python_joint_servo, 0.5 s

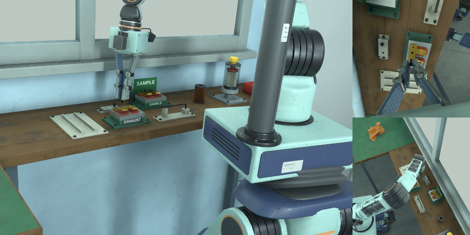R joints 13 43 58 107 -38 53 -65, 423 264 88, -6 9 -99, -80 -60 -1, 9. Torso joints 316. Camera -705 610 454, 85 -40 -35, -39 -92 8
arm.servo_j([0.222, 0.758, 1.015, 1.860, -0.664, 0.928, -1.139])
arm.gripper.move(0.009)
torso.move(0.316)

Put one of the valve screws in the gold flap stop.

arm.servo_j([0.207, 0.772, 0.990, 1.878, -0.690, 0.884, -1.121])
arm.gripper.move(0.000)
